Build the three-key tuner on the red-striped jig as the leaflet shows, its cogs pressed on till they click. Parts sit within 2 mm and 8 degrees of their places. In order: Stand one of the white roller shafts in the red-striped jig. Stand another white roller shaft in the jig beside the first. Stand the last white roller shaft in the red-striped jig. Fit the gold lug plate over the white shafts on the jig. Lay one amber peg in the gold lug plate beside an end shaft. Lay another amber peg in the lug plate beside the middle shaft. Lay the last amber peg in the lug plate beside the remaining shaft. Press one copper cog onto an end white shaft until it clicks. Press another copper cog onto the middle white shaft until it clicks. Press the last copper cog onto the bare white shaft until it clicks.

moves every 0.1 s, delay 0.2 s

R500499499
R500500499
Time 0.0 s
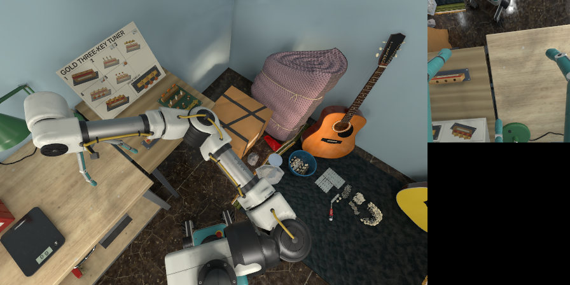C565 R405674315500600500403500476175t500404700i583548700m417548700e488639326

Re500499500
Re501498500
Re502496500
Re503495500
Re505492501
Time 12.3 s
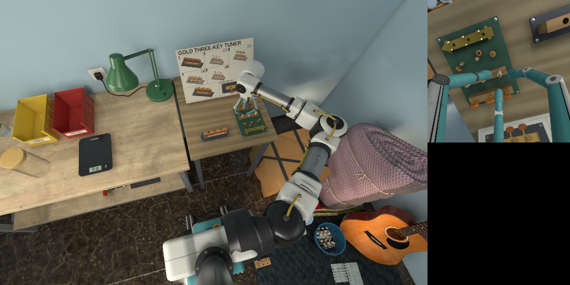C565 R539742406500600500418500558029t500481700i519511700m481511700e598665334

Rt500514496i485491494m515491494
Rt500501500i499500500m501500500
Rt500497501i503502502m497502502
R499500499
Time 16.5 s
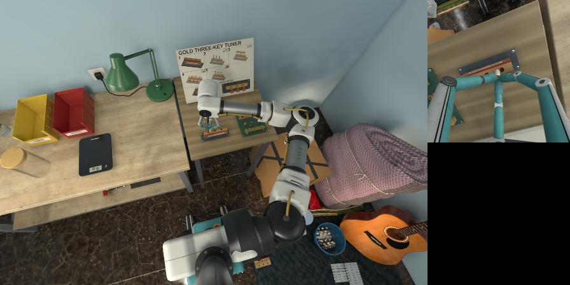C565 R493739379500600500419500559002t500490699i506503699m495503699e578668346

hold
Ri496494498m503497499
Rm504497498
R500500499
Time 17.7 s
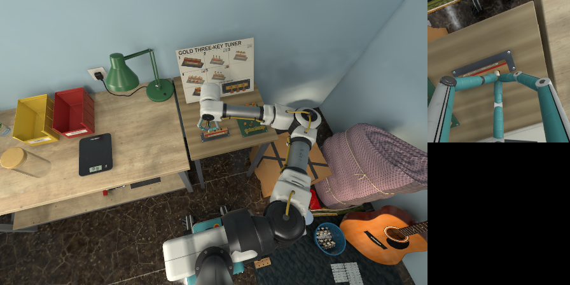C565 R492740379494600504420492559002t500491699i506503699m494502699e582670344

hold
hold
hold
hold
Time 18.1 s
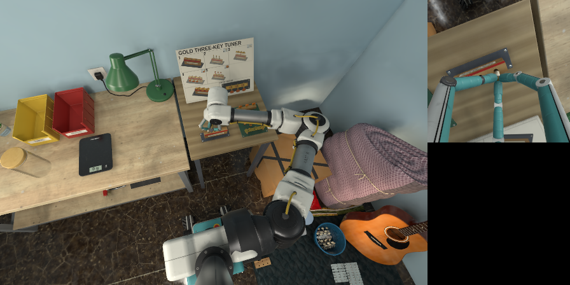C565 R492740379485598509421483558002t500490699i506503699m494502699e588671340

R498499499497500497500
R498499500494500495500
R497499501494500495500
R498500500495500496500
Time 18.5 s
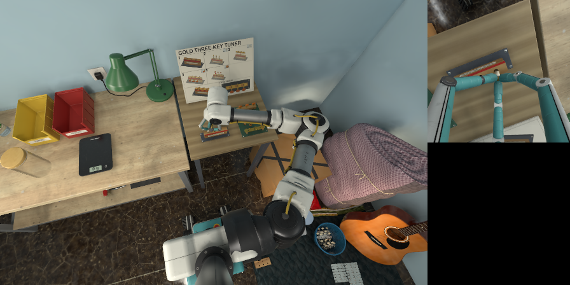C565 R491740379486599507420485559002t500490699i506503699m494502699e587671341

R499501499
R499502499
R499503499
R500505499
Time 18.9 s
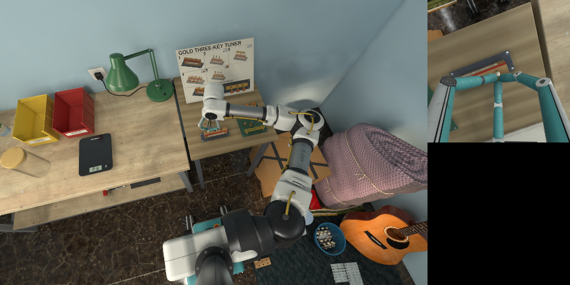C565 R491740379490600501420491559002t500490699i506503699m494502699e583670343

R500499499t500505498i496495498m503499499
Rt500504499
Rt500505499m502499500
R499498499
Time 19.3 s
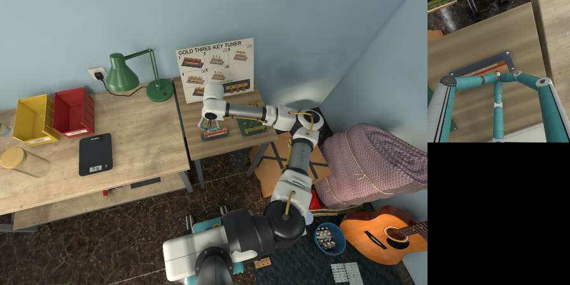C565 R492740379490600501420492559002t500491698i507503699m495502698e583671343

hold
hold
hold
R499498498
R500498497
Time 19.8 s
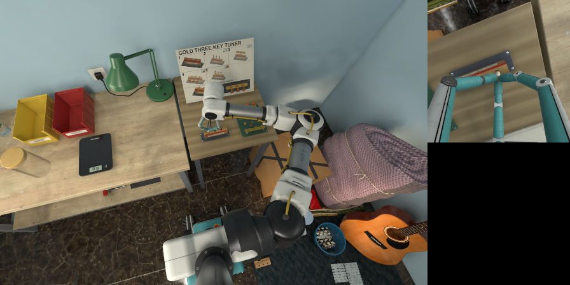C565 R492740379490600501420492559002t500491699i507503699m494502699e583671343

R500499497
R500501498
R499502498
R499503499
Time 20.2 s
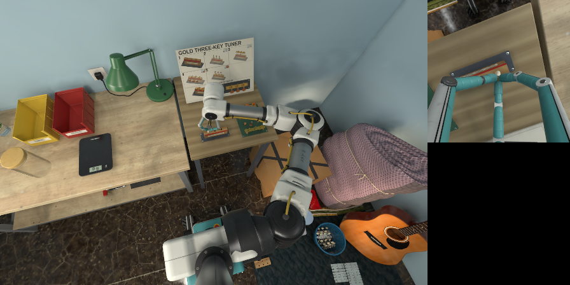C565 R492740379490600501420491559002t500491699i507503699m494502699e583670343

R498504500
R498505500
R499506499
R499506499
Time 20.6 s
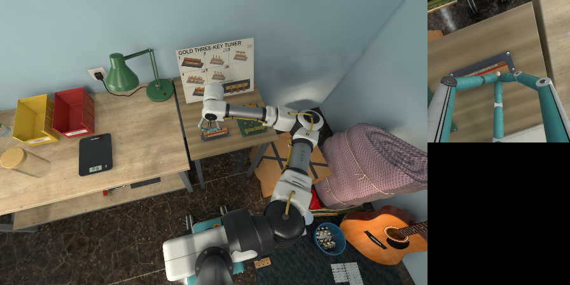C565 R492742379491600501420492559002t500491699i507503699m494502699e583671343

R499506498
R499506499
R499506499
R500506499
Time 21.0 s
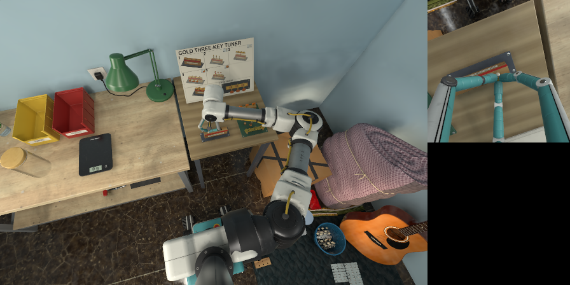C565 R491744379490600501420492559002t500491699i507503699m494502699e583672343

R500505499
R500504499
R499502499
hold
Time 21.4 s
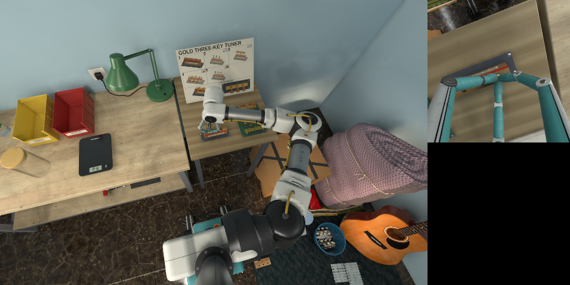C565 R491746379490600501420492559002t500491699i507503699m494502699e583674342

hold
hold
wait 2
R500499498
hold
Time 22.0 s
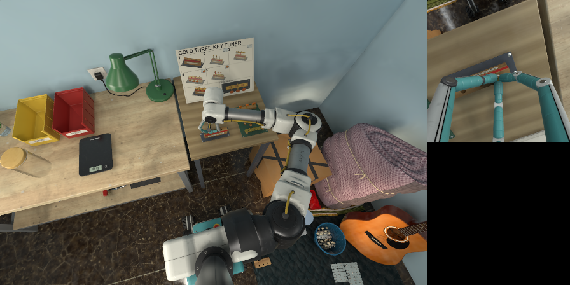C565 R491747379490600501420492559002t500491699i507503699m494502699e583674342

hold
hold
Ri497496499
Rt500501500i499499500m501499500
Rt500499500i501500500m499500500
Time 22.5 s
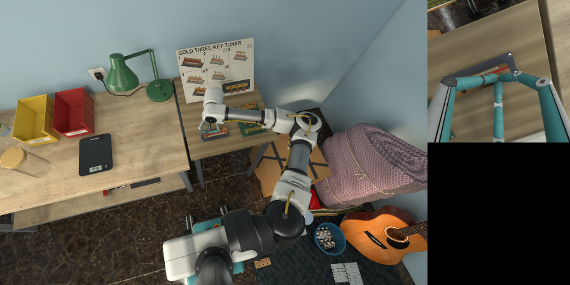C565 R492747379490600501420491559002t500491699i507503699m494503699e583674342

Rt500498500i501500500m499501500
Rt500498500i502500500m498501500
Rt500497500i502501500m497501500
Rt500494500i505503499m494503500
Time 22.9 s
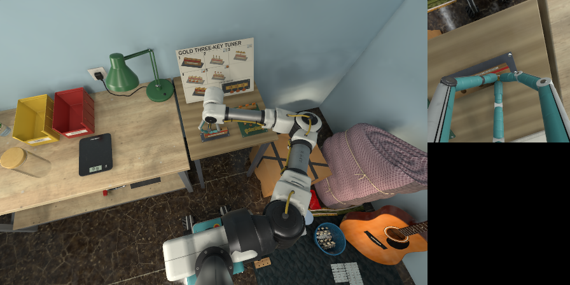C565 R492747379490600501420491559005t500490699i508505700m494503699e583674342

Rt500493501i504503500m494504500
Rt500493501
hold
R500498499t500495501i501501500
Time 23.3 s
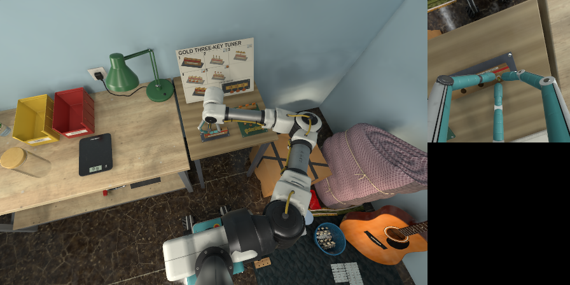C565 R492747379490600501420491559015t500485699i512507699m488506699e583674342

R500491499t500498500
R502482500t500503500
R514480507500500499500
R530484516t500503500
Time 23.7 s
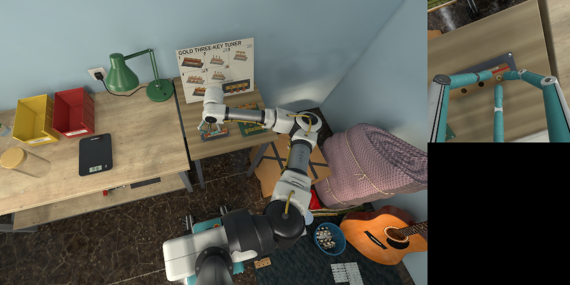C565 R492746379491600501420492559021t500480700i514508699m486508699e583674342

R544492523500500498500
R551497527500500497500e525491488
R553500528e524490488
R553501529499500497500
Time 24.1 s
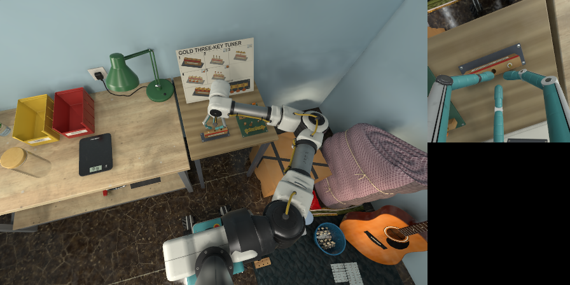C565 R501741384492600501420492559019t500484700i514508699m486508699e588671340

R553501529499500497500
R554501529500500497500
R554501528500499497500
R553502527500499497500
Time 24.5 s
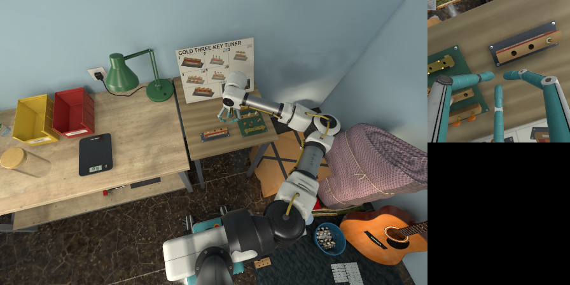C565 R520742394495600500420496559019t500484700i514508699m486508699e595668336

R549501526500500497500
R544501524
R534500518501500498500
R524500512501500498500
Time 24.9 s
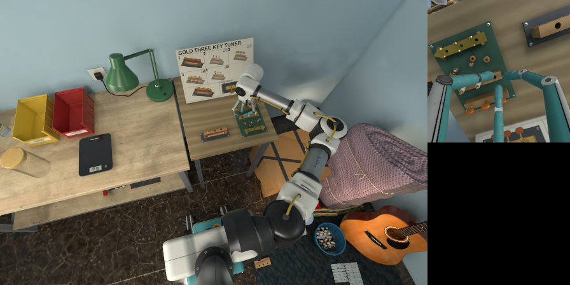C565 R539743404498600500419498559019t500484700i514508699m486508699e599667334

R512499506
hold
hold
hold
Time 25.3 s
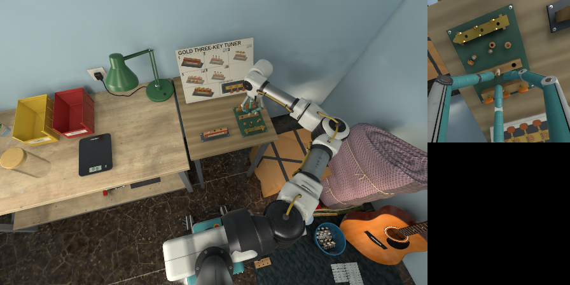C565 R549743410499600500419500559019t500484700i514508699m486508699e600667333

R499506499e499499501
R499515499
R499520499
R499520499
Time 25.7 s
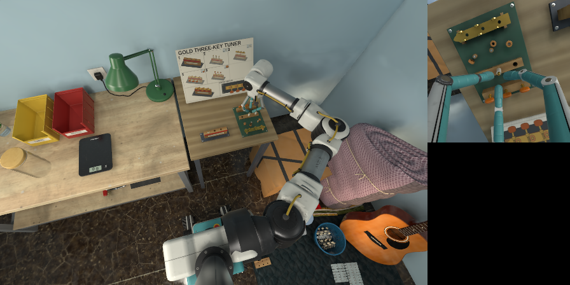C565 R549745410500600500419500559019t500484700i514508699m486508699e600667333

R500517499
R500514498
R499509498
hold
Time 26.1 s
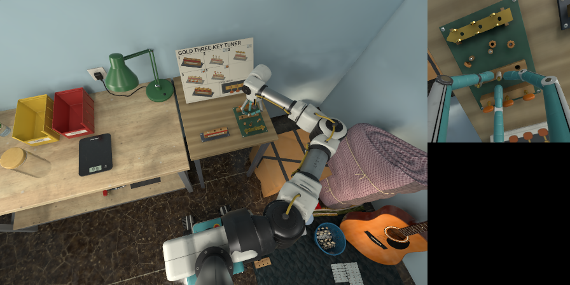C565 R549752410500600500419500559019t500484700i514508699m486508699e599669333

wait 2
Rt500503500i498499500m502499500
Rt500505500i496498500m504498500
Rt500505500m504498500
Rt500505500i496498500m504498500
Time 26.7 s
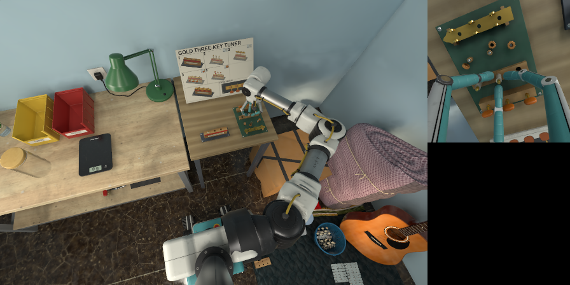C565 R549754410500600500419500559018t500484700i514508699m487507699e599670333

Rt500505500i496497500m504498500
Rt500505500i496497500m504498500
Rt500501500i499499500m501500500
Rt500505498i494496497m506496497
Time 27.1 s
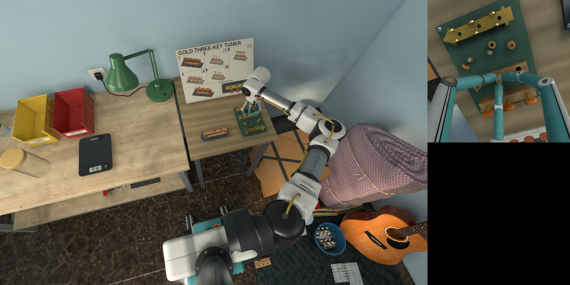C565 R549754410500600500419500559008t500490700i509506700m491505700e599670333

R499498499t500506497i492495496m507495496
R499494499
R499488499m506496497
R499478499
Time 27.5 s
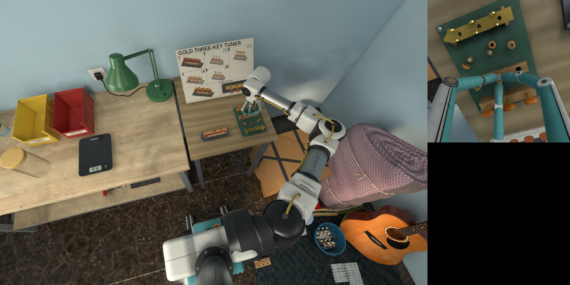C565 R549754410500600500419500559006t500491700i509505700m492504699e599670333

R498470498i494496497m507497498
R492462494
R483460488
R468470480
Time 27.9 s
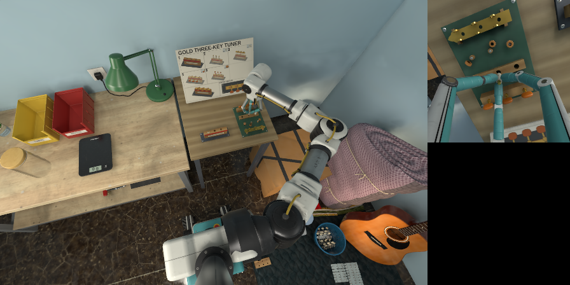C565 R549748410500600500419500559006t500491699i508505699m492504699e600668333

R456485472e493495506
R447495468
R445498466
R445499465
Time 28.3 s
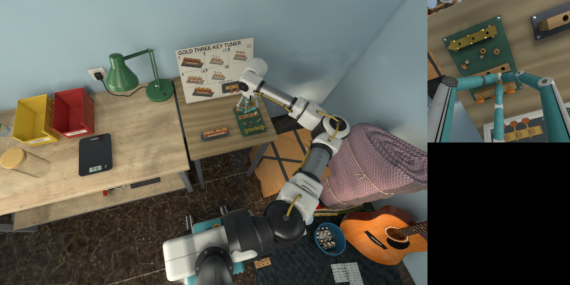C565 R539737405500600501419499559006t500492699i509506699m492505699e599665334

R445499466
R445499466
R446499467
R452500470e477503512
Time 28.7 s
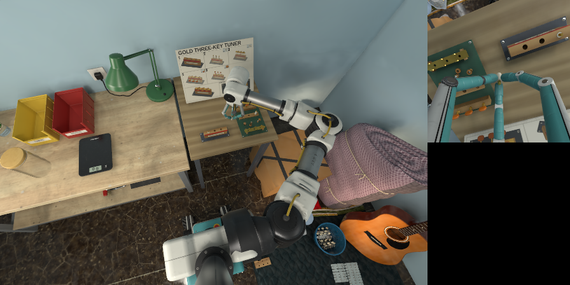C565 R520737393500600501419500559006t500492699i509506699m492505699e594666337

R460502475
R473506483
R485510490
R495509495
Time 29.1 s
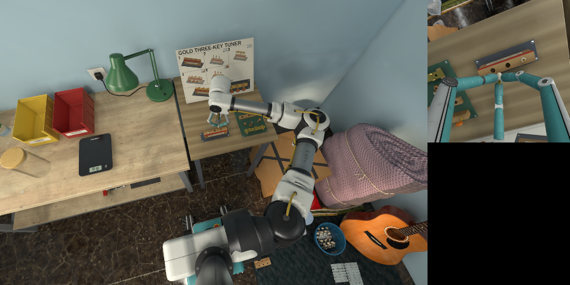C565 R504738383500600500419500559006t500492699i509506699m492505699e585667342

hold
R499500498
hold
hold
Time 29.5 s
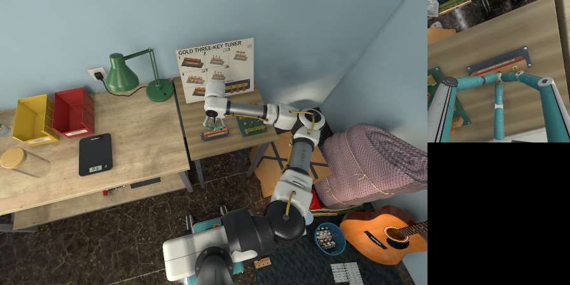C565 R500741381500600500419500559006t500492699i509506699m492505699e584669343

R499499499
R500501499
R500503499
R500505499
R500505499
R499505499
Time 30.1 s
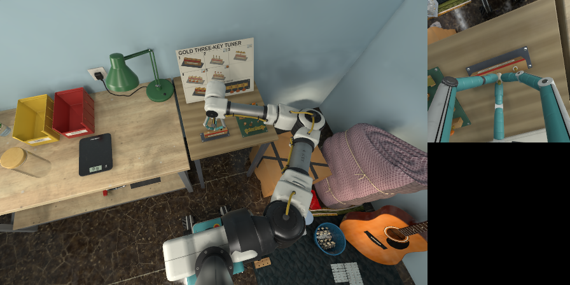C565 R500742381500600500419500559006t500492699i509506699m492505699e584670343

R499504499
R499504499
R499504499
R499505499m507495497
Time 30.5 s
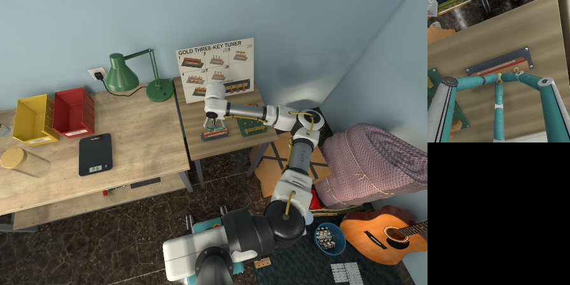C565 R500744381500600500419500559006t500492699i509506699m492505699e584671343

R499505499
R499505499
R499504499
Rt500504499i495496499m505497498
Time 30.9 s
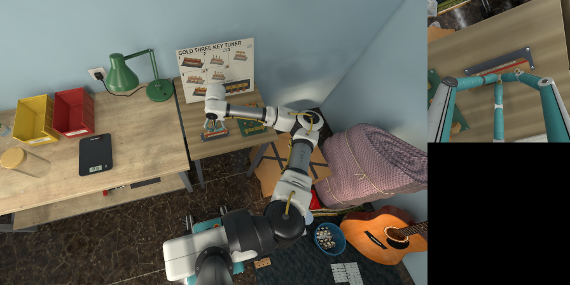C565 R500746381500600500419500559006t500491699i509506699m492504699e583672342

R500501499
hold
hold
Rt500503499i496498499m504498499
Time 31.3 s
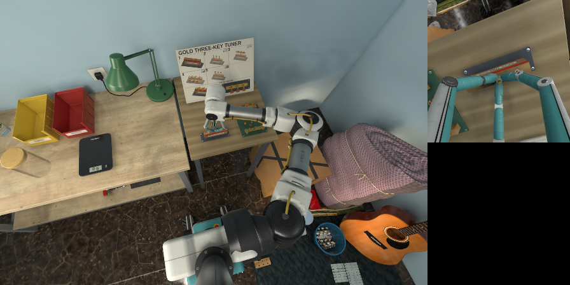C565 R500747381500600500419500559006t500491700i509505700m492504699e583672342

Rt500501500i499499500m501499500
Rt500499500i501500500m499500500
Rt500499500i501501500m499501500
Rt500498500i502501500m498501500
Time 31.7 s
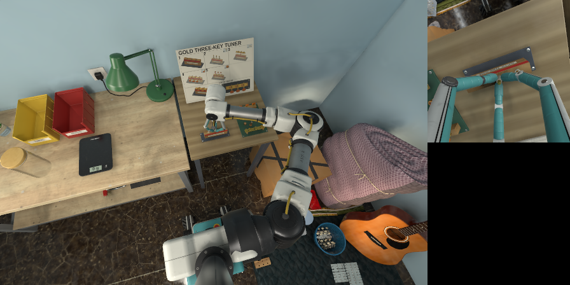C565 R500747381500600500419500559007t500490700i509505700m492505700e584672342

Rt500497500i503502500m498501500
Rt500494500i505503500m496502500
Rt500494500i505503500m496502500
R499499498t500494500i504502500
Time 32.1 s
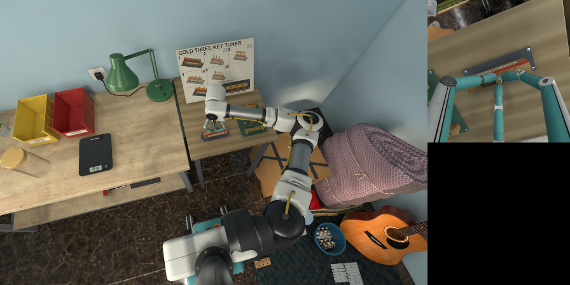C565 R500747381500600500419500559011t500488700i511507699m490506700e584672342

Ri503501500
R499497498t500499500i502501500
R499489499t500502500
R502481501i499500500
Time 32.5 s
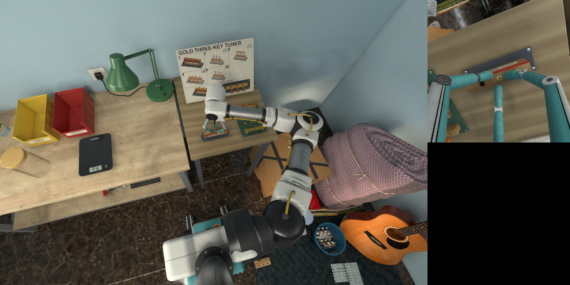C565 R500747381500600500419500559022t500481700i515509699m486508700e584672342

R516480508t500502500i498499500
R532484517
R547492524e526490488
R553497528e529491485
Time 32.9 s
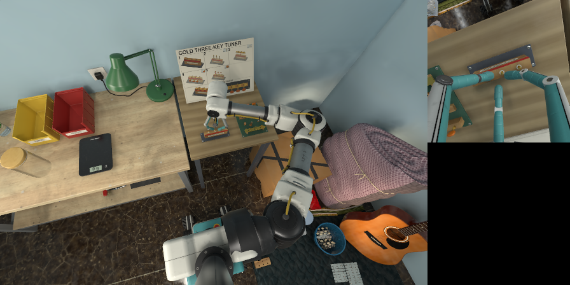C565 R504742383500600500419500559020t500484700i515509699m486508700e585670342

R555500529
R555501529
R555501529
R555502529
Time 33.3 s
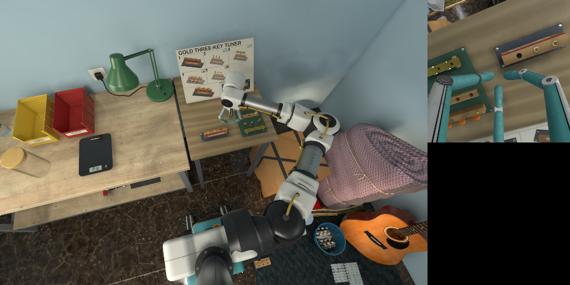C565 R522741393499600500419500559019t500484699i514508699m486508700e594667337

R555501529
R554501528
R551501526e508496495
R545501523e505496497
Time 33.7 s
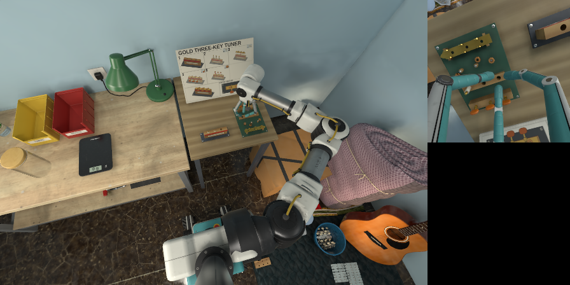C565 R541742403499600500419500559019t500484699i514508699m486508700e600667333

R534500518
R524500512
R512499506
hold
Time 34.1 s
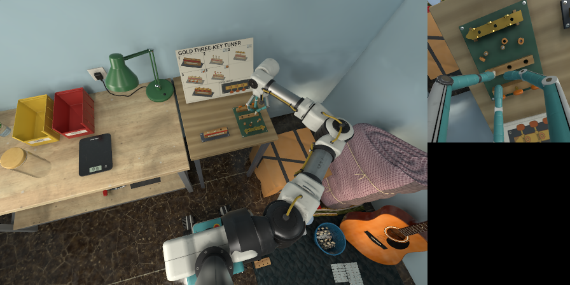C565 R556743411499600500419500559019t500484699i514508699m486508700e602665331

R500498499
hold
hold
R499507498
R499515498
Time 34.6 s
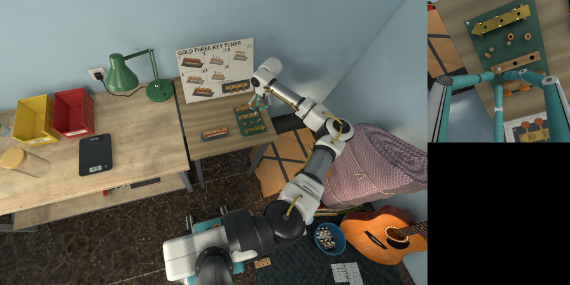C565 R559743413500600500419500559019t500484699i514508699m486508700e602665331

R499520498
R499519499
R499516499
R500514498
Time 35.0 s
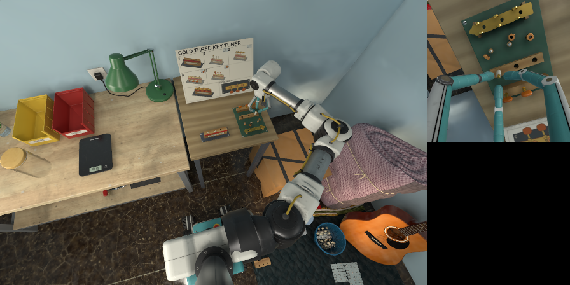C565 R558749412500600500419500559019t500484699i514508699m486508700e602667331

R499509499
hold
hold
hold
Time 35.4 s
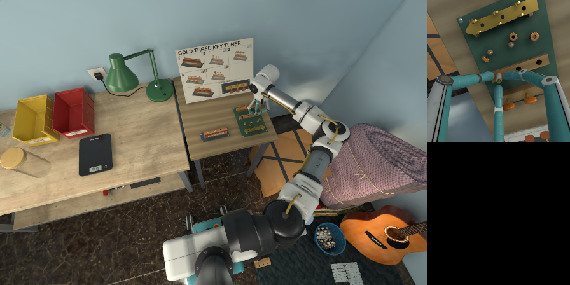C565 R559754412500600500419500559019t500484699i514508699m486508700e602669331

Rt500503500i498499500m503499500
Rt500505500i496498500m505498500
Rt500505500i496498500
Rt500505500i496498500m505497500
Rt500505500i496498500m504497500
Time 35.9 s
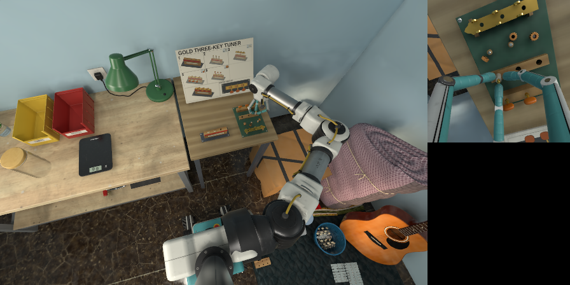C565 R558754413500600500419500559012t500488700i512507699m490506700e601670331

Rt500505500i496497500m504497500
Rt500503499i497498499m504497498
Rt500505497i493495497m508495496
R500498498
R500494498i493496497m507496497
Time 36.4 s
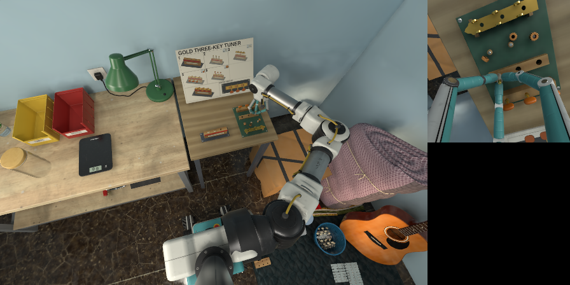C565 R558754413500600500419500559007t500491700i510506700m492505700e602670331

R499488498
R499478499
R498469498
R491461494e501484503
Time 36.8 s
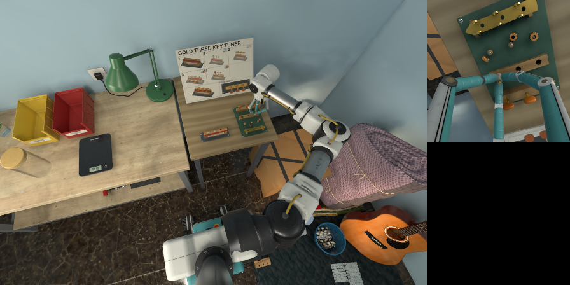C565 R559752412500600500419500559006t500491699i509505699m493504699e602669331

R482461488e501485502
R467471480
R454485472
R447495468
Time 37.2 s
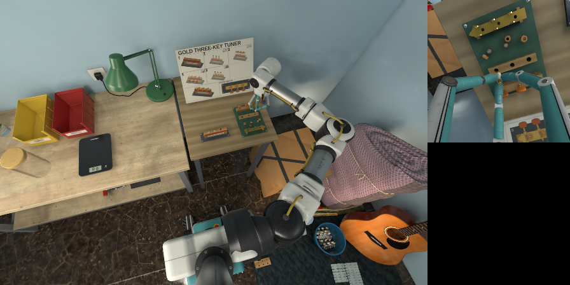C565 R556741411500600500419500559006t500491699i509505699m493504699e603664331

R444498466
R444499466
R444499465499500500500e483502512
R444499466
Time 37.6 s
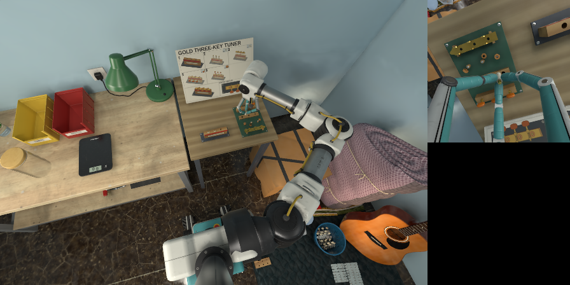C565 R539737401500600501419500559006t500491699i509505699m493504699e601665332

R445498467
R451500470
R459502474
R472506482
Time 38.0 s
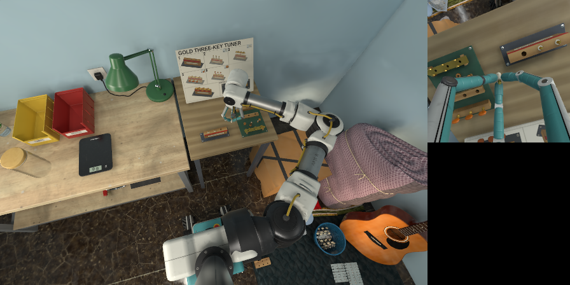C565 R520738390500600500419500559006t500491699i509505699m493504699e594666337

R484510490
R494508495
hold
hold
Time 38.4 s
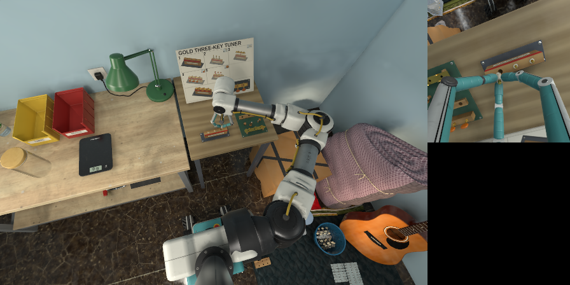C565 R509740383500600500419500559006t500491699i509505699m493504699e589668340

hold
R499499499
hold
R499501500
R499503500
R499504500
